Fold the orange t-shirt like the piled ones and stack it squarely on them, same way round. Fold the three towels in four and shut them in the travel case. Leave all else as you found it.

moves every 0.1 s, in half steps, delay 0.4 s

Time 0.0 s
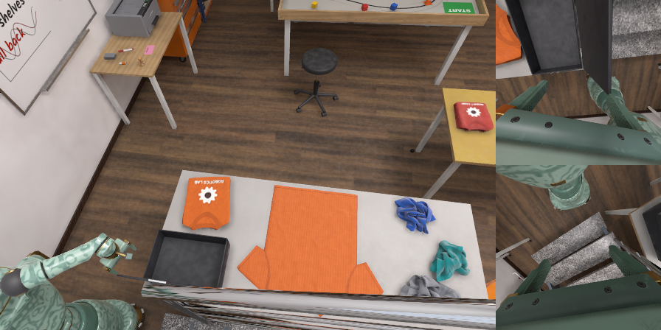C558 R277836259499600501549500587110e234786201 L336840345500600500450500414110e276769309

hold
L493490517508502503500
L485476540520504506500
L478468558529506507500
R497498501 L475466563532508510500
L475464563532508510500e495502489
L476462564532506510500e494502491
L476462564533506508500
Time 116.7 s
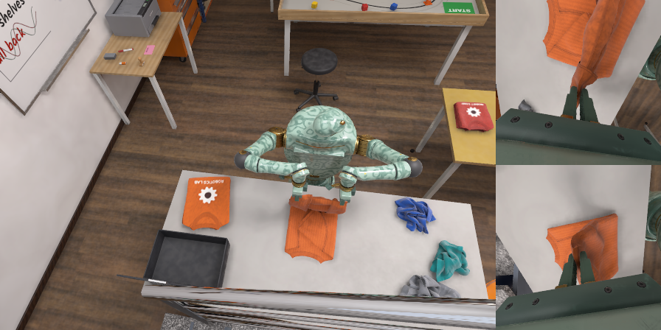C558 R532875431497598483517518597008e466830465 L586872422497598482517518597008e660824441

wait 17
R497512491506500499500 L497512486506500499500
R493526478508500498500 L493526471508500498500
R491534470511500498500 L490534464511500498500
R493532471511500498500 L490532464511500498500
R493530474511500498500 L491528467511500498500
R492530473508500498500 L491530467511500498500
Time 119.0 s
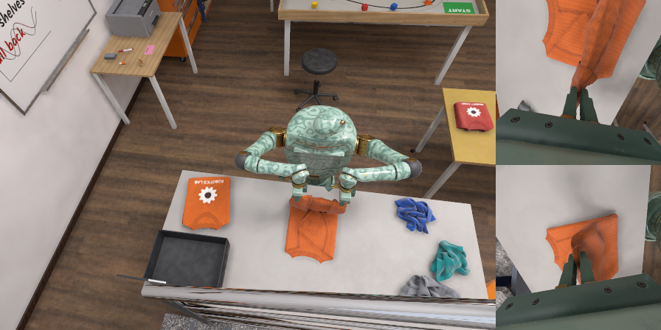C558 R532877430497599485517515597008e466831465 L586874420497599485517516597008e659824440

R491536470508500498500 L490538464510500499500
R490542469508500498500 L488544463510500499500
R489544466508500498500 L488546463510500499500
R489544466508500498500 L490546464508500498500
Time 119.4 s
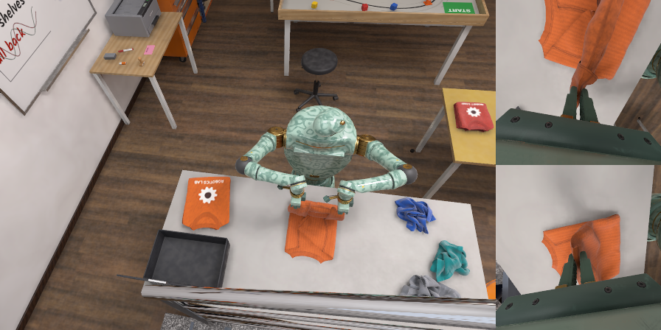C558 R530884423499600493517507598008e467837462 L583881412499600493518507598008e655830435

R490544469508500498500 L490546464508500498500
R490544469508500498500 L490546464508500498500
R490546472508500498500 L491546467508500498500
R491548474507500500500 L490548472508500498500
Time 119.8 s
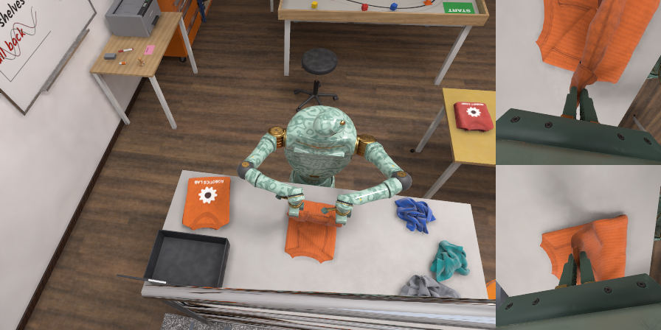C558 R528893416500600500517500599008e468844458 L581890404500600501518499598008e650836431

R491548474507502500500 L491550474507500500500
R491546474507502500500 L492550473507500500500
R492546476507500497500 L493550474506498499500
R492548476506500499500 L492550476507500497500
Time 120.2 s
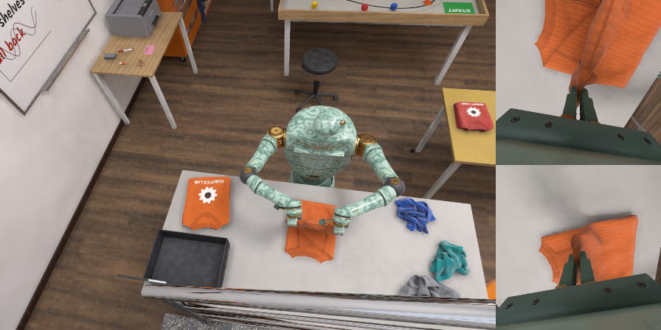C558 R526903410501600507517493598008e471852455 L579900397501600507518493598008e644844427

R492550480506500499500 L491552477506500499500
R493554481506500499500 L492554480506500499500
R492554483 L493556481504500501500
R494552484503500499500 L495556482503500499500
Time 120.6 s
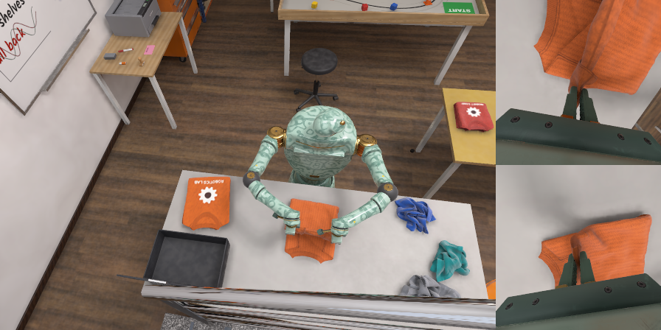C558 R524913404503599513517487598008e474859452 L577911391502599512517487598008e637851424

R496542488 L496546488
R500534493 L497534493
R499526497 L501528496500500500500
R499524497 L499526497
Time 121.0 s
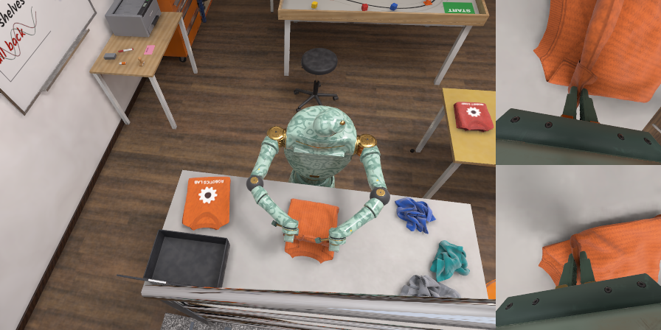C558 R522925400503599516517483597008e478866450 L575923386503599517517483597008e631860423

R499514497 L499516497
R500506500
hold
hold
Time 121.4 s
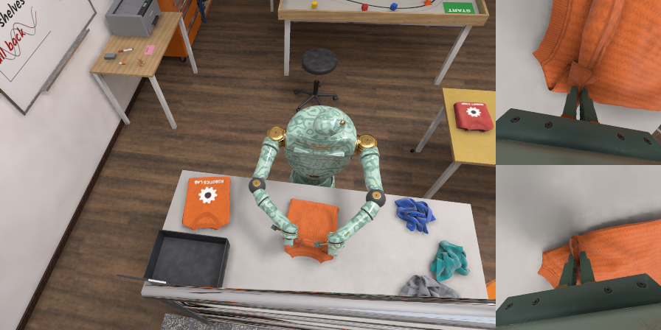C558 R522932398503598517517483597008e481871450 L575931384503598517517483597008e627866423

hold
hold
hold
hold
